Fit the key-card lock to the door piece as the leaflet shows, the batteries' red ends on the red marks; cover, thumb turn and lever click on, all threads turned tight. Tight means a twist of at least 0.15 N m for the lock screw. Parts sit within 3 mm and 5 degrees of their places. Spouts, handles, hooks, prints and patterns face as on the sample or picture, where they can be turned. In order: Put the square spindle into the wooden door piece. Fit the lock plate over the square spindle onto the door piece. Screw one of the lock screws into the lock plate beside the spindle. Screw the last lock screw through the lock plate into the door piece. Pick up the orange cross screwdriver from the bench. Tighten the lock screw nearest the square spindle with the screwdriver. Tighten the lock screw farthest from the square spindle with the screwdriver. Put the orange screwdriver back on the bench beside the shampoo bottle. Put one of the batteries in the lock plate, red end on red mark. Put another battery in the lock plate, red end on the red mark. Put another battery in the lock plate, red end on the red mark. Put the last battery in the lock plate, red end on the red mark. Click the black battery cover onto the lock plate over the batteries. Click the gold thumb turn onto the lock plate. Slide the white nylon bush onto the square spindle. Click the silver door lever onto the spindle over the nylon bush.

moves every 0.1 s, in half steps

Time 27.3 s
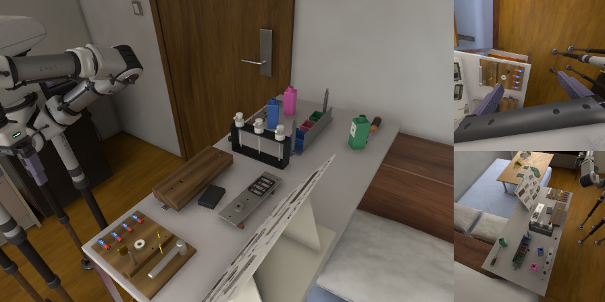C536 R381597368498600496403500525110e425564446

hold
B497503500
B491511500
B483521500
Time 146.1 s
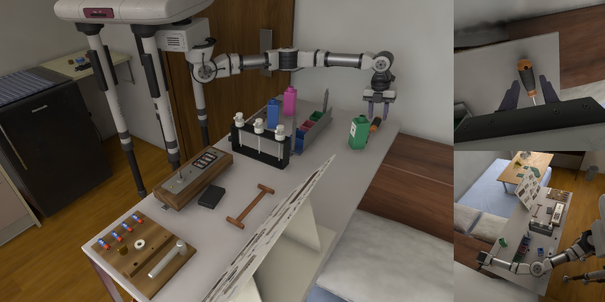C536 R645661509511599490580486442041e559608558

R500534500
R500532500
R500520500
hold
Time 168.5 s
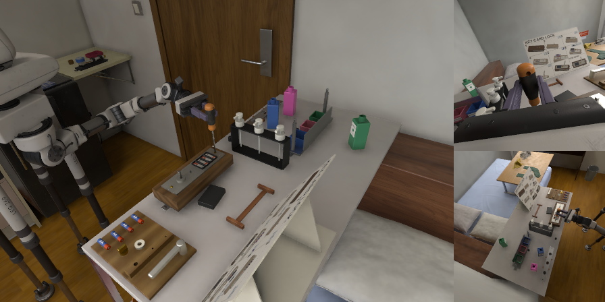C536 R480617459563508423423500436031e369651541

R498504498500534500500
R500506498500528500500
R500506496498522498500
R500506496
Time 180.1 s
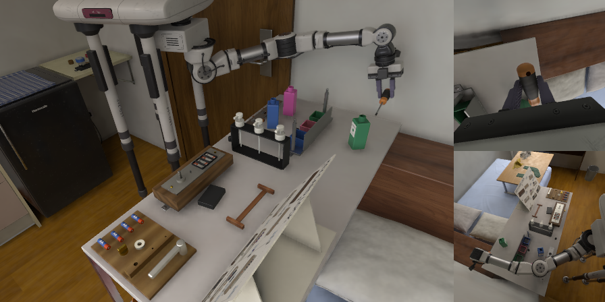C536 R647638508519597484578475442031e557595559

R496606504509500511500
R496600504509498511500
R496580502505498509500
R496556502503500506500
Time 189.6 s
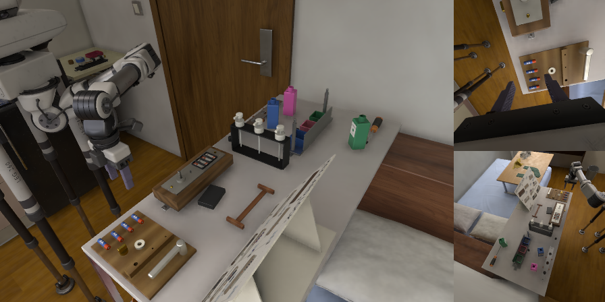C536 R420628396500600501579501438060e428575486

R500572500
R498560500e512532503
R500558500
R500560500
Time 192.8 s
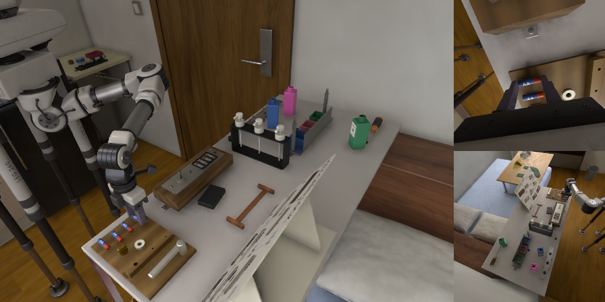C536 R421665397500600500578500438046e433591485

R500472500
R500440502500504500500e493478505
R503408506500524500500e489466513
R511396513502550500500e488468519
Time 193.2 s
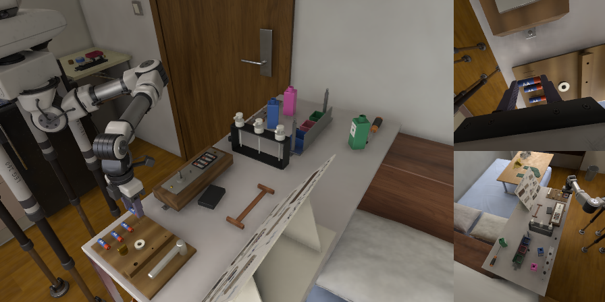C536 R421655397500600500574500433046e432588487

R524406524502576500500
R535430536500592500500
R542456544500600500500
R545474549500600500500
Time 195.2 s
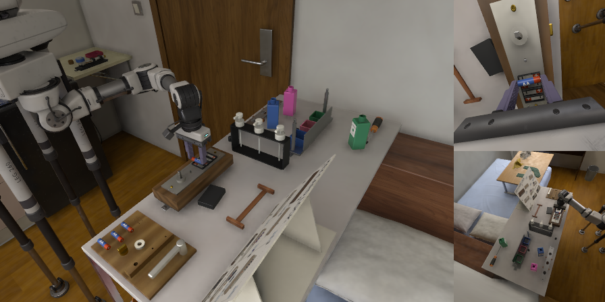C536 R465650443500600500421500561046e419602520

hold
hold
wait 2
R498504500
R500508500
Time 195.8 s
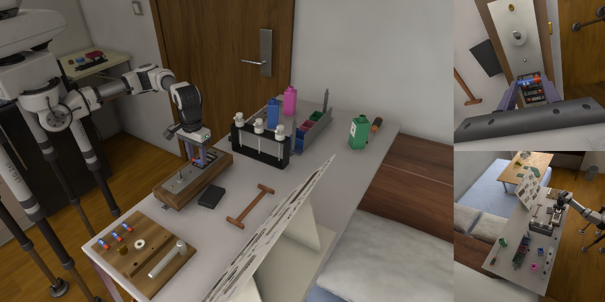C536 R465650443500600500422500562046e419602520

R500516500
R500522500
R500526500
R500524500
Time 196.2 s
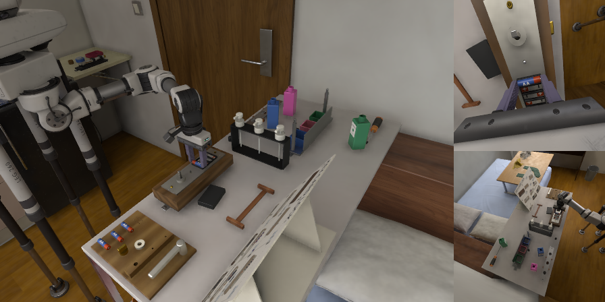C536 R465652443500600500422500562046e419604520

R500526500
R500522500
R500512500
R500500500
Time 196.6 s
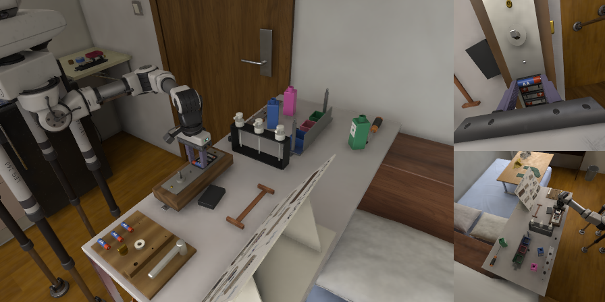C536 R465653443500600500422500562046e419604520

R500498500
hold
hold
R500508500
R500516500
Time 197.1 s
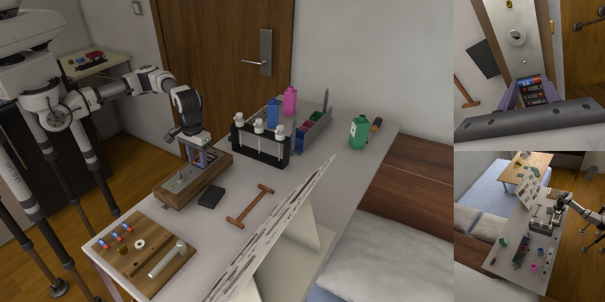C536 R465653443500600499422500562046e419604520

R500528500
R500536500
R500536500
hold
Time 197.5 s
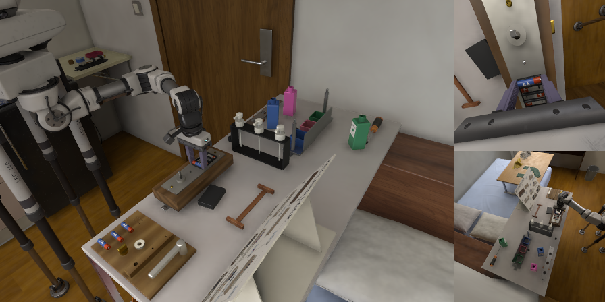C536 R465653443501600499422501562047e419604520

R500534500
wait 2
R500514500
R500500500
R500496500
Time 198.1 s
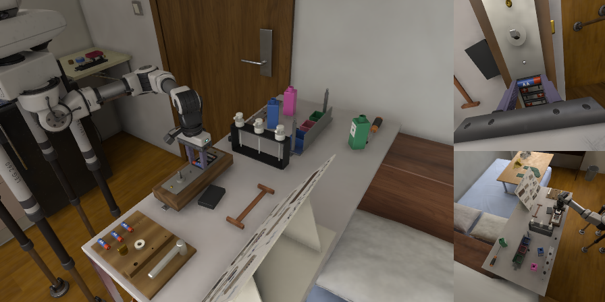C536 R465653443500600500422501562046e418604520

hold
hold
R500496500502500500511
hold
R500498500
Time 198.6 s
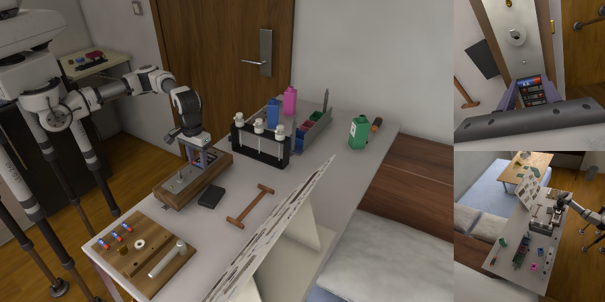C536 R465653443501600500422501562054e419604520

hold
hold
hold
R495492493
R484476482
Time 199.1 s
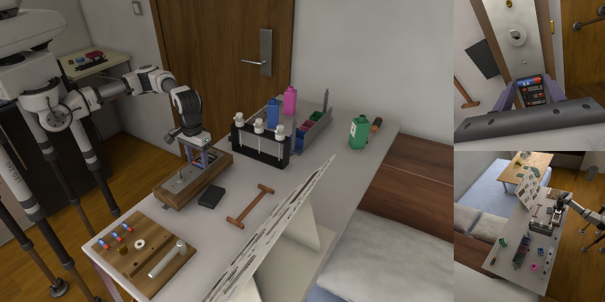C536 R465653443500600500422500562057e419603520

R464472460500500500503
R442482436e516494478
R426496420e524500466
R420500414e528502457
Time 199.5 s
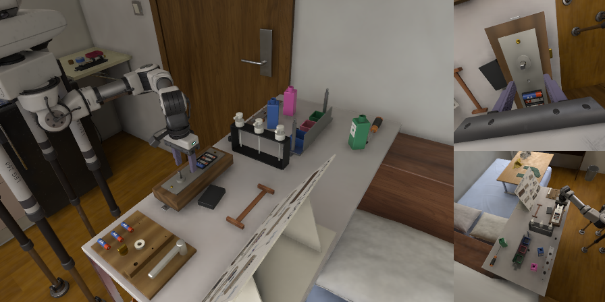C536 R457649434500600500422500562057e422602515

R420500412
R420500412
R420502412
R420500412
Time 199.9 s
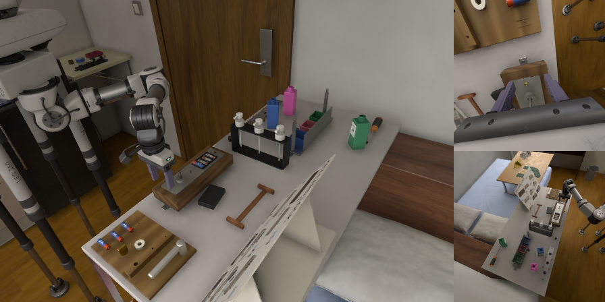C536 R441649417500600501422500562060e428600503

R420500412
R420500412
R424512416
R429530423
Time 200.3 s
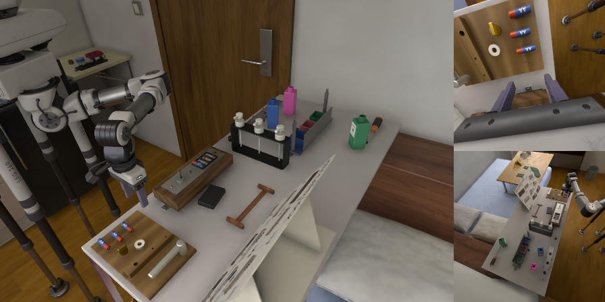C536 R423650397500600501422499562060e434598486

R446548440
R467556465
R487548487
hold
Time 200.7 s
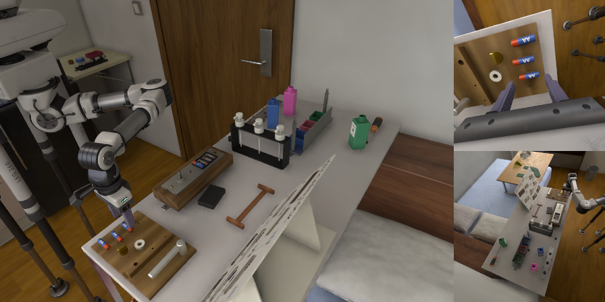C536 R415659389500600501422499562060e436602477

R500508500498500500500
hold
hold
hold
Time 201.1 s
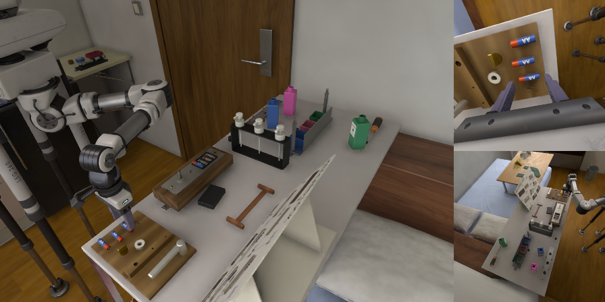C536 R415660389500600500422500562060e436603477

R502510500
R502520500
R502524500
R502522500
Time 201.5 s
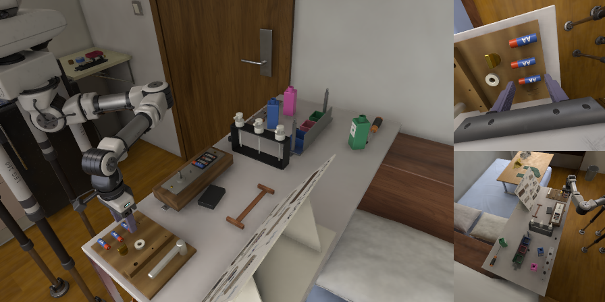C536 R415664389500600500422500562060e436604477

hold
R500506500
hold
R500500500500500502460
R500500500500500500460
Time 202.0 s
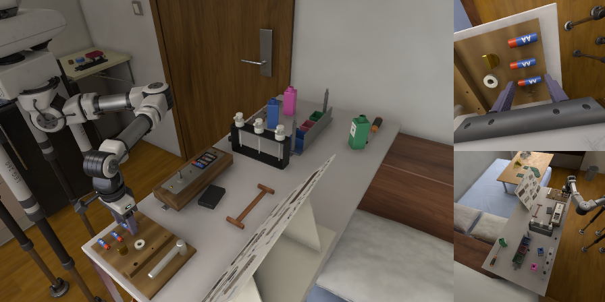C536 R415665389499600500422499562060e436605477

R500500500500500500460
hold
hold
R500500500500500500460
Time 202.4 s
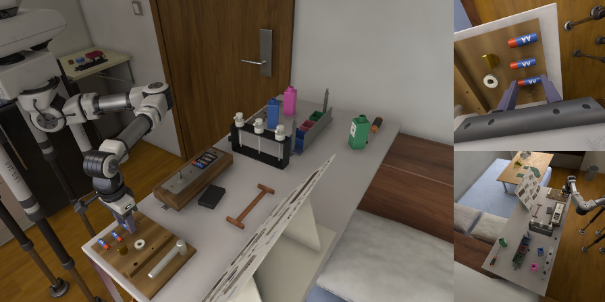C536 R415665389500600500422500562046e436605477

R500500500500500500490
R500500500500500500490
R500500500500500500490
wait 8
R500474500e500492502
R500444500e500480504
R504412504
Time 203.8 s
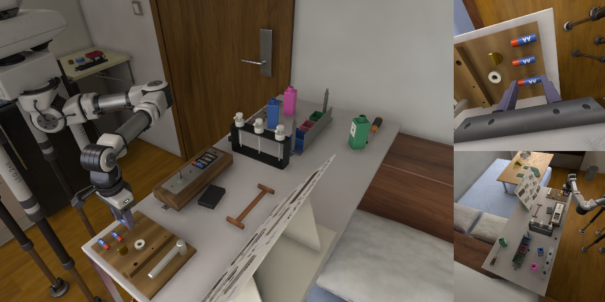C536 R415658389500600500422500562046e436603478

R511398513
R529402531
R547418553
R565448571
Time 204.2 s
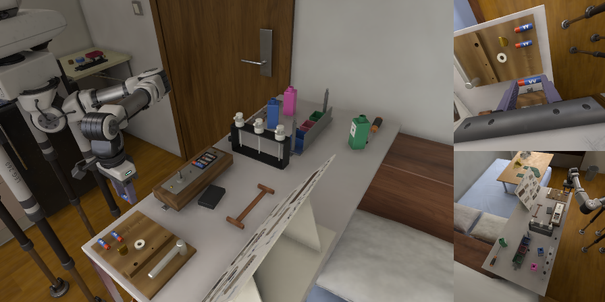C536 R422640396500600500422500562046e434594484

R572474582
R578494586e469484587
R580500588e466482583
R580500588e466494575
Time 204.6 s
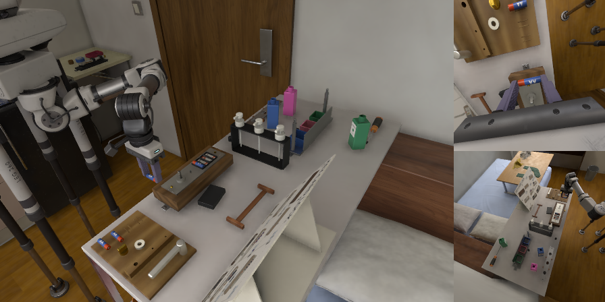C536 R438638413500600500422500562046e428592501

R578500588e469510565
R580500588
R580500588
R578500588
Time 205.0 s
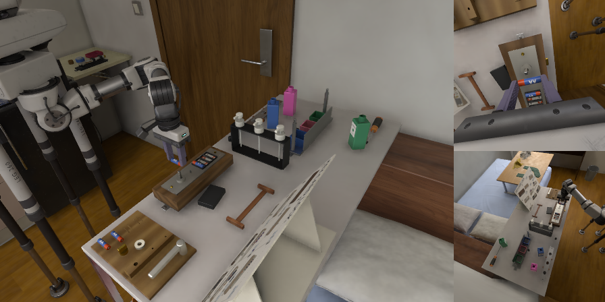C536 R452638428500600499422500562046e422594513

R576504586
R572520580
R563540571
R542554546
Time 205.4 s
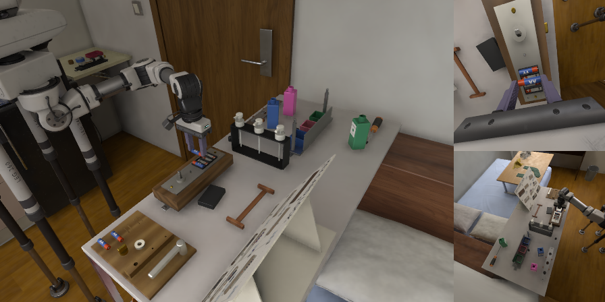C536 R468643446500600499422500562046e418597520

R520556522
R506538505
hold
hold
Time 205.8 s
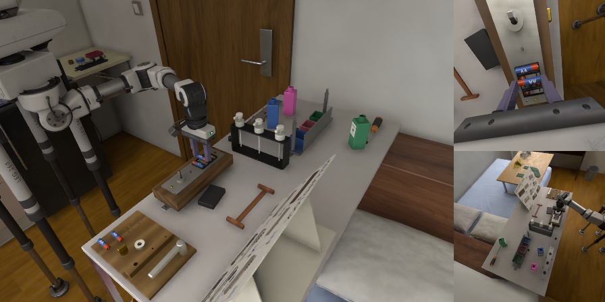C536 R469650447500600500422500562046e418601521

hold
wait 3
R500504500
R500510500
R500520500
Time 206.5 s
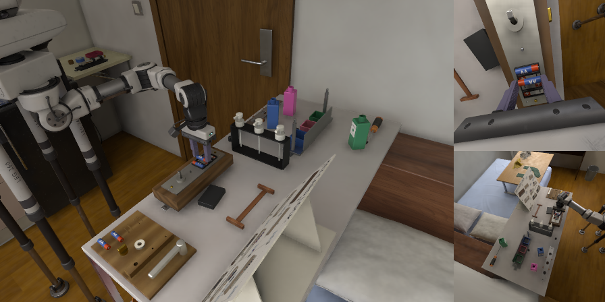C536 R469651447500600500422500562046e418601521

R500528500
R500534500
R500538500
R500540500
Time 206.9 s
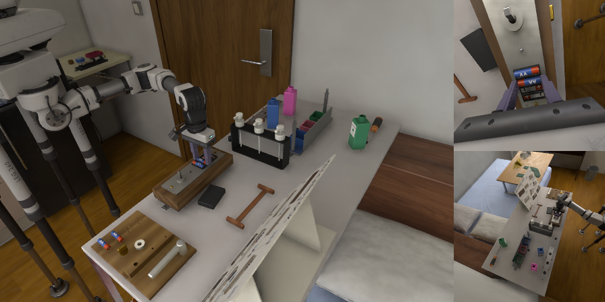C536 R469653447501600499422501562047e417603521

hold
hold
R500516500
R500500500
R500496500
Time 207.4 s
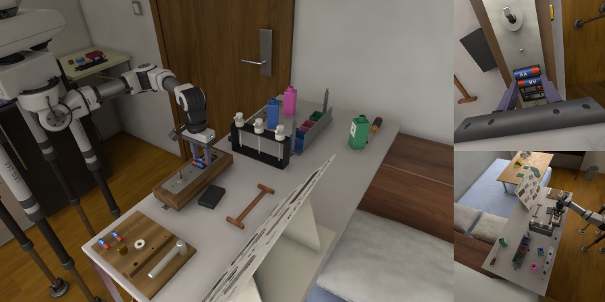C536 R469653447501600499422501562046e417603522

hold
hold
R500496500500500502511
hold
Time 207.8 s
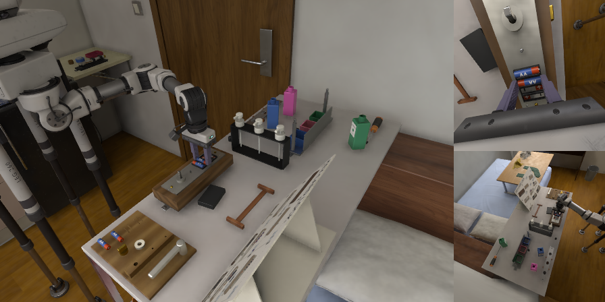C536 R469653447500600499422501562047e417603522

R500498500
hold
R496488496
R489464487
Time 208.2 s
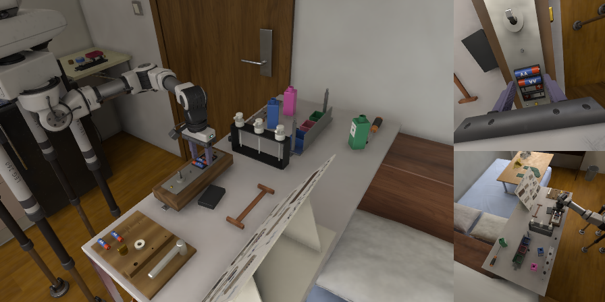C536 R469651446500600499422500562057e417602521

R469456467500500500503
R444472438
R426492418500498500500
R419500409e526498462
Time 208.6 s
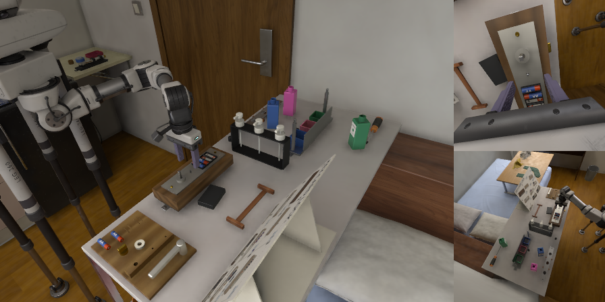C536 R457647434500600499421500562060e420599518

R419500409e531498451
R419500407e534498443
R419500407500500500500
R417500409
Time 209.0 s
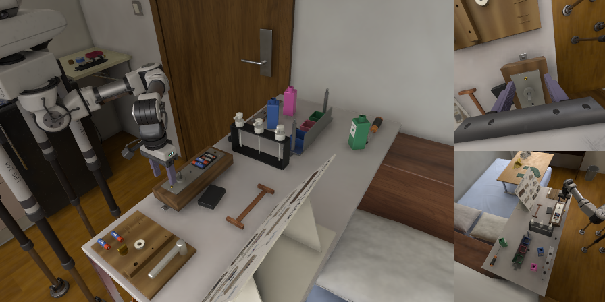C536 R440647416500600500421500561060e426598507

R419500409
R419500409
R419500407
R419500407
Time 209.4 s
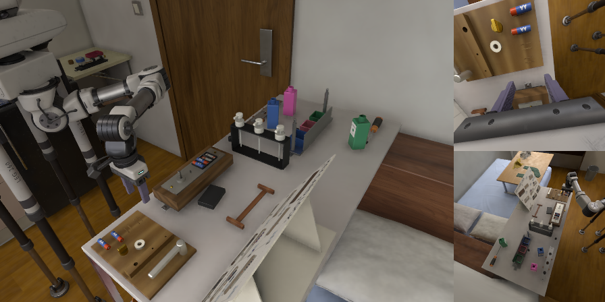C536 R424646398500600500421500561060e432595491

R419500407
R419502409500498502500
R422516414
R431540423
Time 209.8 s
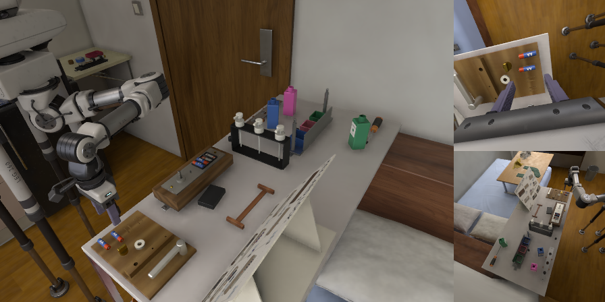C536 R408648381499600500421499561060e435593469

R449560443
R471568467
R489554489
R498528498
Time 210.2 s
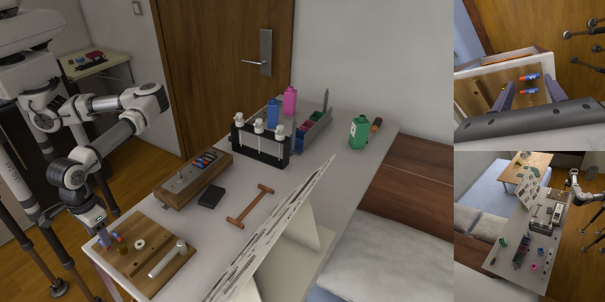C536 R402660375499600500421499561060e436597459

hold
hold
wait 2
R500510502
R500520502
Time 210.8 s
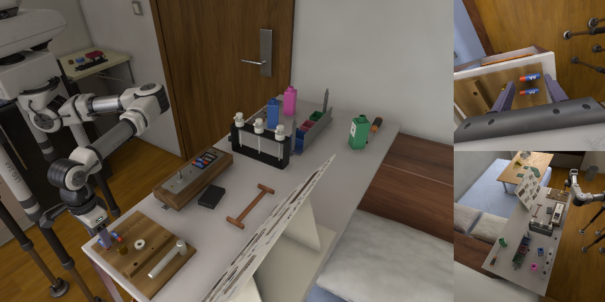C536 R402661375499600500421499561060e436598459

R502526502e502518502
R502524502e502518502
Re500510500
R500504500
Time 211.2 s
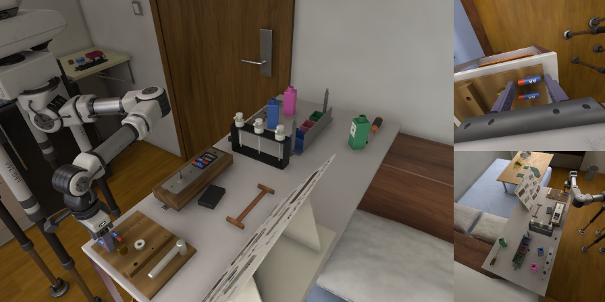C536 R403665376499600500421499561060e436601460

hold
R500500500500500500460
R500502500500500500460
R500502500500500500460
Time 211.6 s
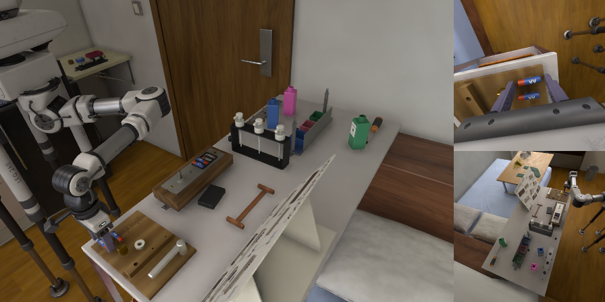C536 R403665376499600500421499561060e436601460

hold
hold
R500500500500500500460
R500500500500500500490
R500500500500500500490
R500500500500500500490
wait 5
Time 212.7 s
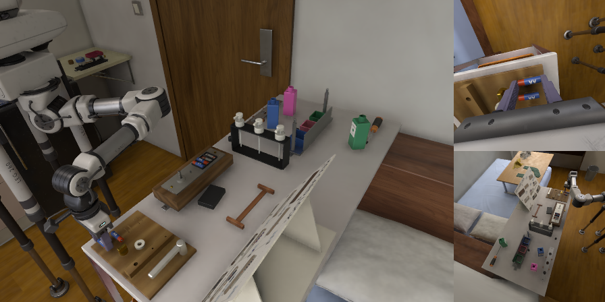C536 R403665376499600500421499561046e436601460

R500472500
R502440500500498500500
R505406507500482498500
R511394515500464500500
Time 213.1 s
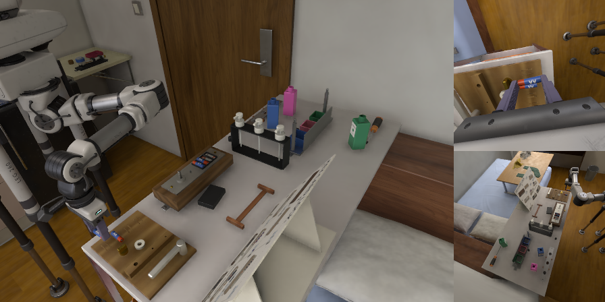C536 R403652376500600500416500555046e435596460

R525404531500442500500
R542426546500424500500
R558456564500412500500
R569476577500408500500e487478593
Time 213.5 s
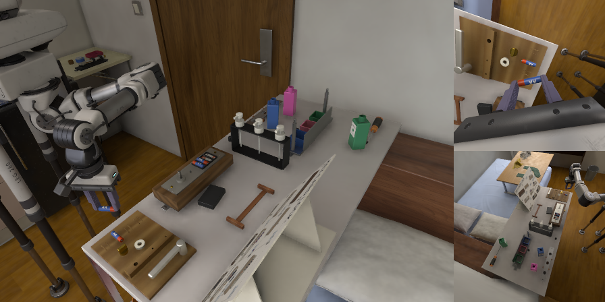C536 R412639386500600500400500505046e433586472

R576492586500408500500e484490603
R579498590502406500500
R581502593502406500500
R581500591500406500500
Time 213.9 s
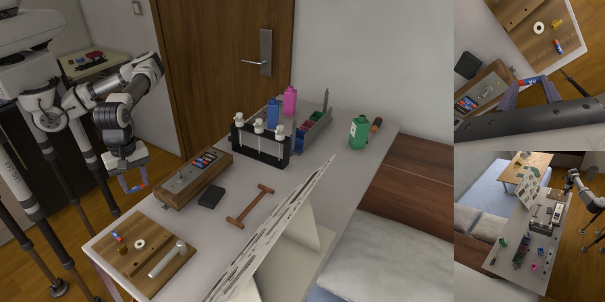C536 R428639404500600500418500443046e429583492

R581500591500406500500
R581500591500406500500
R581500593500408500500
R581500591500408500500
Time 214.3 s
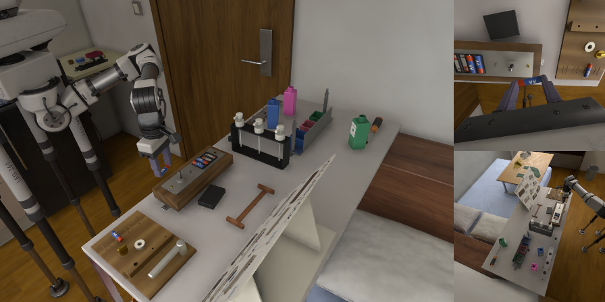C536 R445639422499600499469499405046e422581508

R579500590500406500500
R579500590502406498500
R581500591502406498500
R580502588500408500500
